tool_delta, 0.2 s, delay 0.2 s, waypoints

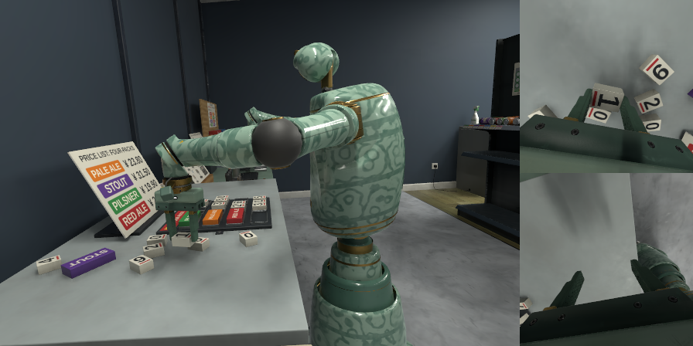R -30 189 1442, 0 100 0, 100 0 -1, 85. L -212 274 696, -1 100 1, -97 -1 24, 49. Base. Camera 1188, -1 18 98, 100 7 0

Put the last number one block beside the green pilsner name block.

R501500500500500500500 L405538480500499501487 B500500499
